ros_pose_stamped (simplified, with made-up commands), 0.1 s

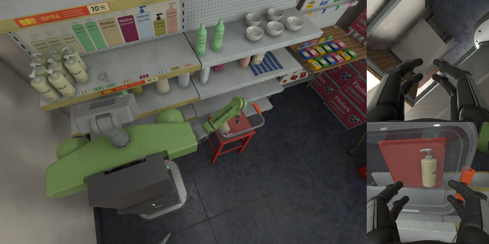R 211 -666 758, 17 -9 -98, 1 100 -9, 92, tips 18 -58 147, 18 50 147, -18 51 147, -18 -51 147. L -67 234 452, -97 14 -19, 4 -71 -71, 20, tips 18 18 146, 18 -18 147, -18 -18 147, -18 18 147. Base. Camera -271 -134 1863, 45 -16 -88, -34 -94 0
right_pose: {position: {x: 0.2106, y: -0.6658, z: 0.7581}, orientation: {x: 0.004, y: 0.995, z: -0.043, w: 0.086}}
right_gripper: {position: 0.0919}
right_thumb: {thumb_x: 0.0185, thumb_y: -0.0583, thumb_z: 0.1471}
right_index: {index_x: 0.0184, index_y: 0.0496, index_z: 0.1468}
right_middle: {middle_x: -0.0184, middle_y: 0.0512, middle_z: 0.1471}
right_ring: {ring_x: -0.0184, ring_y: -0.0512, ring_z: 0.1470}
left_pose: {position: {x: -0.0672, y: 0.2339, z: 0.4522}, orientation: {x: -0.729, y: -0.251, z: 0.566, w: 0.290}}
left_gripper: {position: 0.0196}
left_thumb: {thumb_x: 0.0184, thumb_y: 0.0177, thumb_z: 0.1463}
left_index: {index_x: 0.0184, index_y: -0.0179, index_z: 0.1467}
left_middle: {middle_x: -0.0184, middle_y: -0.0179, middle_z: 0.1465}
left_ring: {ring_x: -0.0184, ring_y: 0.0177, ring_z: 0.1465}
base: {forward: 0.0000, left: 0.0000, turn_left: 0.000}

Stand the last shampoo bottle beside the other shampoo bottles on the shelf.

right_pose: {position: {x: 0.2106, y: -0.6659, z: 0.7581}, orientation: {x: 0.004, y: 0.995, z: -0.043, w: 0.086}}
right_gripper: {position: 0.0807}
right_thumb: {thumb_x: 0.0184, thumb_y: -0.0495, thumb_z: 0.1471}
right_index: {index_x: 0.0184, index_y: 0.0456, index_z: 0.1468}
right_middle: {middle_x: -0.0184, middle_y: 0.0466, middle_z: 0.1471}
right_ring: {ring_x: -0.0184, ring_y: -0.0470, ring_z: 0.1470}
left_pose: {position: {x: -0.0672, y: 0.2340, z: 0.4522}, orientation: {x: -0.729, y: -0.250, z: 0.567, w: 0.290}}
left_gripper: {position: 0.0192}
left_thumb: {thumb_x: 0.0184, thumb_y: 0.0176, thumb_z: 0.1463}
left_index: {index_x: 0.0184, index_y: -0.0174, index_z: 0.1462}
left_middle: {middle_x: -0.0184, middle_y: -0.0183, middle_z: 0.1466}
left_ring: {ring_x: -0.0184, ring_y: 0.0176, ring_z: 0.1462}
base: {forward: 0.0000, left: -0.0001, turn_left: 0.000}
